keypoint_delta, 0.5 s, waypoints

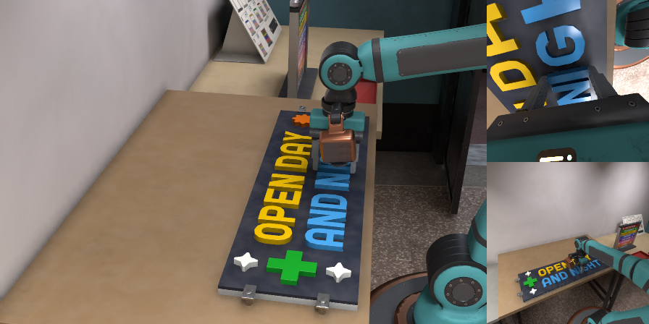R 193 679 1260, 0 100 0, 98 0 -19, 69. Base. Camera 718, 0 47 88, 100 0 0

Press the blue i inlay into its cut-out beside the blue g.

R500502503510499497491500501
